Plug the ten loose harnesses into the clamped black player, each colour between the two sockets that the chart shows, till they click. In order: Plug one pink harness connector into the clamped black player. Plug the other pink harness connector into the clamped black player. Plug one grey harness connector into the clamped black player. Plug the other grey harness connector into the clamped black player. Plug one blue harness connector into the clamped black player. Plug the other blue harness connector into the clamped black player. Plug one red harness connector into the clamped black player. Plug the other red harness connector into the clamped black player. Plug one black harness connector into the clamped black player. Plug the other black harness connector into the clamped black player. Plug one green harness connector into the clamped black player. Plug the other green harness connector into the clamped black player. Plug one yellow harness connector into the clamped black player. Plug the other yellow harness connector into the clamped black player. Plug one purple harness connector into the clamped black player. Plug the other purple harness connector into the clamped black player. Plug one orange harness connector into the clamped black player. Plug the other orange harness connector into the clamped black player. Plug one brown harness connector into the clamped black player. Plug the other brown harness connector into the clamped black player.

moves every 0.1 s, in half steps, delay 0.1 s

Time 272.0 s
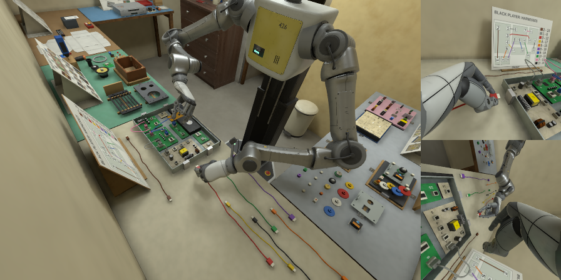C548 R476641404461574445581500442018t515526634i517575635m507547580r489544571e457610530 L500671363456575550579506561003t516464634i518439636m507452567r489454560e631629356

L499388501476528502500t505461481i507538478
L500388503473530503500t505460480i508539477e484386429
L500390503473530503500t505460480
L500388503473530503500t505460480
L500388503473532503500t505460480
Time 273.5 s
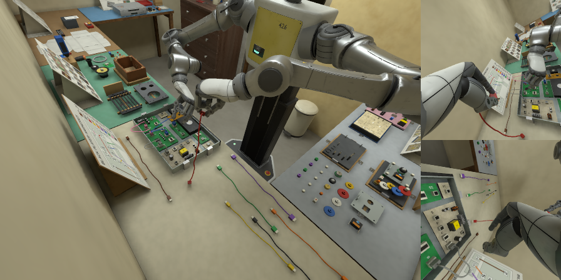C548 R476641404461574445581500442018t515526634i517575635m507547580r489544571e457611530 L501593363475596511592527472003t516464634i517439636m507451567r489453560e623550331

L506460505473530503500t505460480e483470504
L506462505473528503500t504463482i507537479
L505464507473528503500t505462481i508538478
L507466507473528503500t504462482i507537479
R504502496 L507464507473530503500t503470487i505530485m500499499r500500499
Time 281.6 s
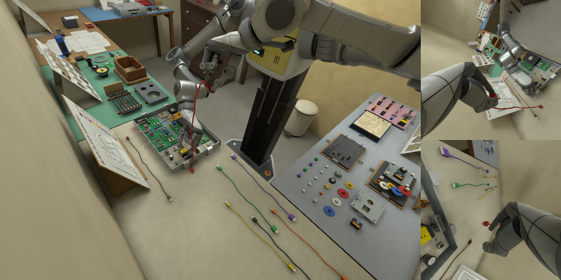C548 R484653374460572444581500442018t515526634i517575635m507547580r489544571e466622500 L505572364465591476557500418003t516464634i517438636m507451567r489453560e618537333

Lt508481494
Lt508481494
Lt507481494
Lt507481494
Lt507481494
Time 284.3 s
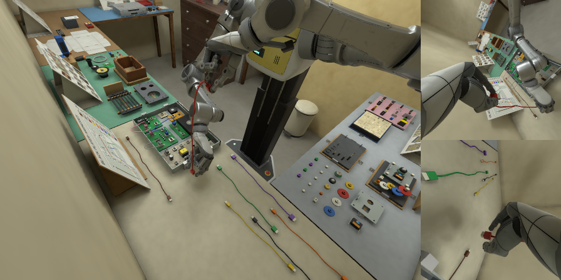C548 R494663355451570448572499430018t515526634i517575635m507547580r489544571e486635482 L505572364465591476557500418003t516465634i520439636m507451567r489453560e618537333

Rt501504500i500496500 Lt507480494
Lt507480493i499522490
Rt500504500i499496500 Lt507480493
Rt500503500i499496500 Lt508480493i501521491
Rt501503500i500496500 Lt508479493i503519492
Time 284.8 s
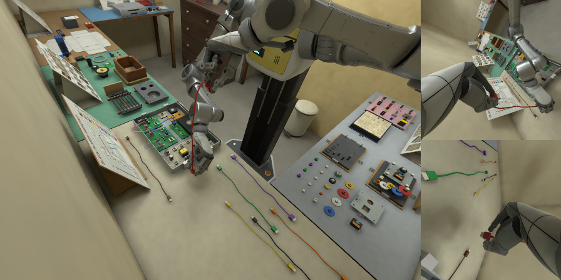C548 R494663355451570448572499430013t515530634i517571635m507547580r489544571e486635482 L505572364465591476557500418004t516465635i517439636m507451567r489453560e618537333

Rt500503500i500495500 Lt508479493i502520491
Rt501503500i501495500 Lt508480493i500521490
Rt500503500i500495500 Lt508480493i503520492
Rt501503500i501495500 Lt508480493i500521491
Rt500504499i501494498 Lt509480493
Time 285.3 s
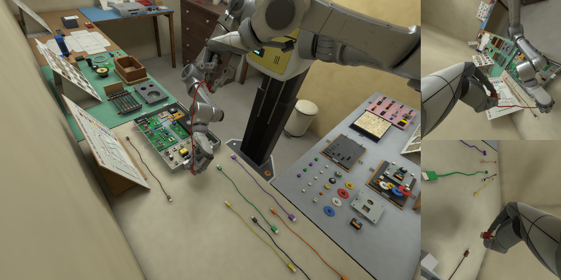C548 R494663355451570448572499430005t516534634i517565636m507547580r489544571e486635482 L505572364465591476557500418003t516465634i520439636m507451567r489453560e618537333

Rt502521493i504478491m500500497r500500498 Lt509480493i504519492
Rt504536484i507465482r500500497 Lt509480493
Rt505541480i508462478m500500496r500500497 Lt508480493
Rt505540480m500500497r500500497 Lt509480493i502521491
Rt505540480m500500497r500500497 Lt509481494
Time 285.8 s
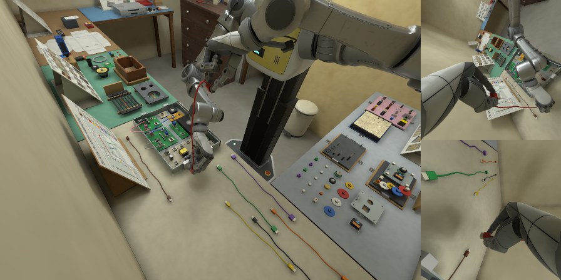C548 R494663355451570448572499430002t516536634i517561635m507547577r489544568e486635482 L505572364465591476557500418003t516464634i520438636m507451567r489453560e618537333

Rt505539480m500500497r500500497 Lt509481494i500522491
Rt505539481m500500497r500500497 Lt509481493i498522490
Rt505539481m500500497r500501497 Lt510480493i497522490
Rt505539481m500500497r500501497 Lt510480493i499521490
Rt505539481m500500497 Lt510479493i503518492
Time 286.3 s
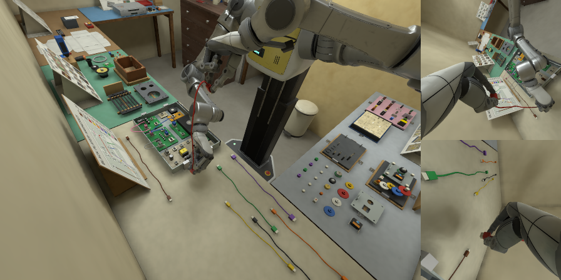C548 R494663355451570448572499430002t516536634i517561635m507548573r489544564e486635482 L505572364465591476557500418004t516465634i517439636m507451567r489453560e618537333

Rt505539481m500500497r500501498 Lt510479493
Rt505539481m500501497 Lt510479493i503519492
Rt505539481r500501499 Lt510480494
Rt505539481r500501499 Lt510480494
Rt505539481 Lt509480493
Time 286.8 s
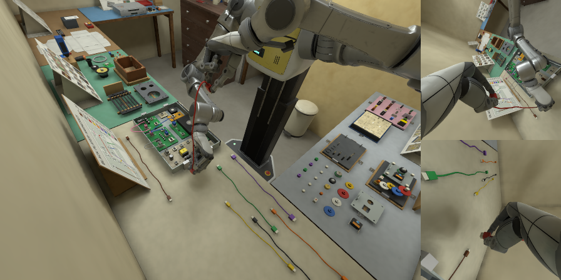C548 R494663355451570448572499430002t516536634i517561635m507549568r489546561e486635482 L505572364465591476557500418004t516465634i517438635m507451567r489453560e618537333

Rt505539481 Lt510480493
Rt505539481 Lt509480493
Rt505539481 Lt509480493
Rt505539481 Lt509480493
Rt505539481 Lt509480493
R498496509t505539481 L500500506t509480493
R488490525t505539481 L500502506497500503500t509480493
R476482544497502500500t505539481e483506536 L499504507497498506500t509480493
R466476561t505539481e475504553 L498506509496498507500t509480493
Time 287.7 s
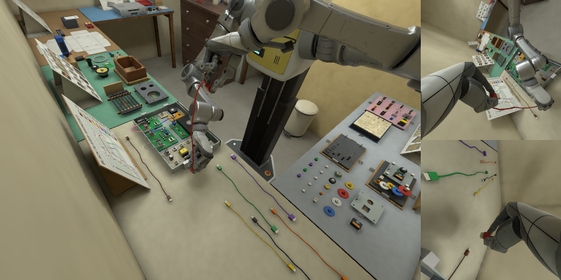C548 R493663356450570448572499430003t516536634i517561635m507549568r489546560e485635484 L505572364464590476557500418003t516464634i517438635m507451567r489453560e618538333

R459470574499504499500t505539481 L496510510495498509500t509480493
R453466584t505539481 L495516509493496510500t509480493
R450470587500504500500t505539481 L494526513493496510500t509480493e501508499
R453474581499504501500t505539481 L488538519493498510500t509480493e493518496
R457480577497504500500t505539481 L483552525493498510500t509480493
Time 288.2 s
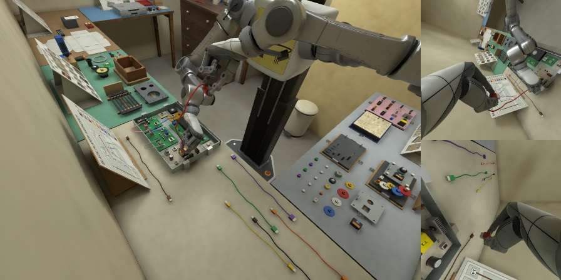C548 R482655375449569448570498429003t516536634i517561635m507549568r489546560e476634503 L503576365459586470559501419003t516464634i517438635m507451567r489453560e620539332

R461486570499504499500t505539481 L477570531493498510500t509476491i504523490
R462492565t505539481 L473584535495498509500t510472489i505527488
R463496561500502500500t505539481 L471594538495498509500t510468487i506531485
R464496560500504500500t505539481 L468598541495498509500t510465484i506535481
R467492560t505539481 L469600542495498509500t511461481i509538479
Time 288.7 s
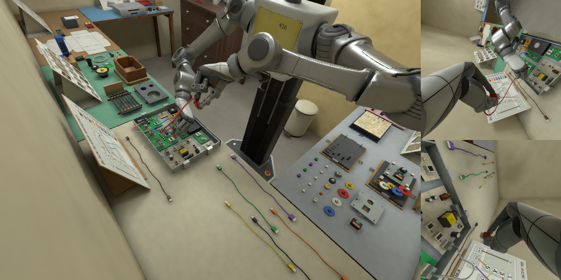C548 R472652393448568449568497427003t516536634i517561635m507549568r489546560e471630522 L496595372453581465560501420003t516464634i517438636m507451567r489453560e612554330

R469488561499502501500t505539481 L469600542495498509500t511460479i509539477
R467486562497502500500t505539481 L467598543495498509500t510460480
R466484564499504499500t505539481 L465596544495498509500t510461480
R462484568500504500500t505539481 L464594546493498510500t510461480
R459484571t505539481 L461592548493498510500t510461480
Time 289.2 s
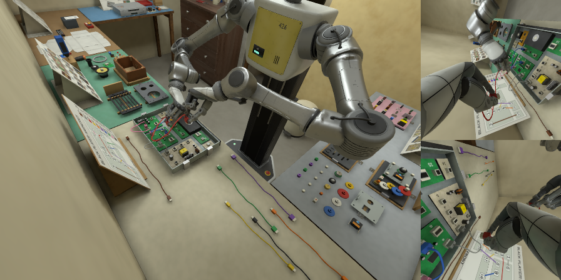C548 R462649410447568449566496425003t516536634i517561635m507549568r489546560e468624539 L487622383448576461562502421002t516463634i517438636m507451567r489453560e600584333

R458490575497504500500t505539481 L458590551493496510500t510461480
R459496574t505539481 L460590550493496510500t510461480
R465504568t505539481 L464592546495498509500t510461480
R468508555500502500500t505539481 L470594535496500507500t510461480
R475512542t505539481 L477600528497500506500t510461480
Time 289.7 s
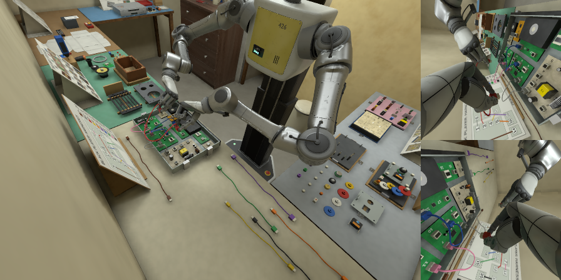C548 R451648428446567450564494423003t516536634i517561635m507549568r489546560e467612559 L476645395443570456563503423002t516463634i517438636m507451567r489453560e590612347

R484514532t505539481 L484600521t510461480
R491512522t505539481 L491590513t510461480
R495512514t505539481 L495576506t510461480e504540537
R498510509t505539481 L499560501t510461480i509540476e504528528
R500510503t505539481e504510498 L501544501t510461480e504522522
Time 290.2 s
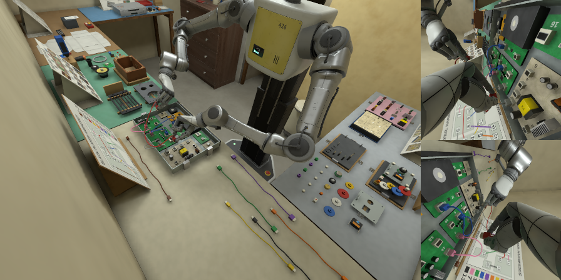C548 R446651437445567450563494423003t516536634i517561635m507549568r489546560e468607566 L471669401442568455563504423002t516463634i517438636m507451567r489453560e590629360

R503508500t505539481 L503528500t510463482i509539478e502516515
R503504500t505539481 L503518500t509470487i507532484m500500499e500510508
Rt505539481 Lt508478492i505525489m500499498r500499499
Rt505539481 Lt508482494i504520492m500499499
Rt505539481 Lt508482494
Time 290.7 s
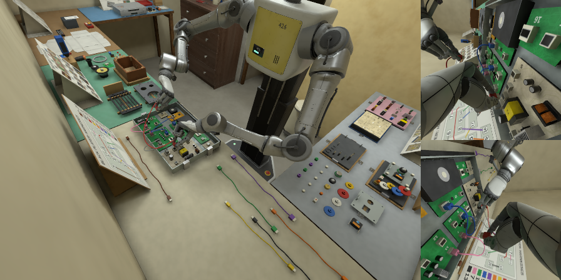C548 R446653437445567450563494423003t516536634i517561635m507549568r489546560e469608566 L471677401442568455563504423003t516464634i517438636m507451566r489453560e591633363

Rt505539481 Lt508481494i503521492m500501501r500500501
Rt505539481 Lt508481494i501522491r500501501
Rt505539481 Lt508481493i503521491
Rt505539481 Lt508480493i504520492m500500501
Rt505539481 Lt508480494
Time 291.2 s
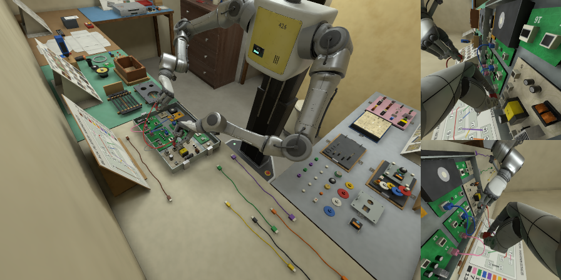C548 R446653437445567450563494423003t516536634i517561635m507549568r489546560e469608566 L471677401442568455563504423003t516465634i517438636m507451567r489453560e591633363

R504498498t505539481 L503498497t508481494i501521491
R506498497t504539481 Lt508481494
Rt504539481 L503498497t509480493i500522490
Rt504539481 Lt509480493i496522490
Rt504539481 Lt510480493i499521490
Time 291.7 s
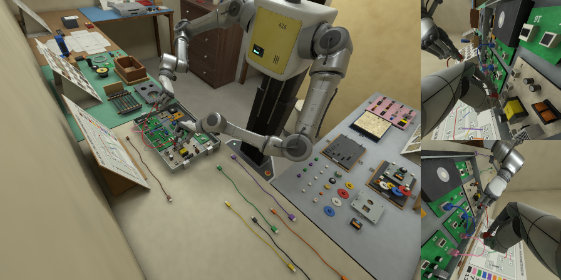C548 R446654437445567450563494423003t516536634i517561635m507549568r489546560e469609566 L471677400442568455563504423003t516464634i523439636m507451568r489453560e592633363

Rt504539481 Lt510479493i503519492
Rt504539481 Lt510480493i501520491
Rt504539481 Lt510480493
Rt504539481 Lt509480493i498521490
Rt504539481 Lt510480493i496522490
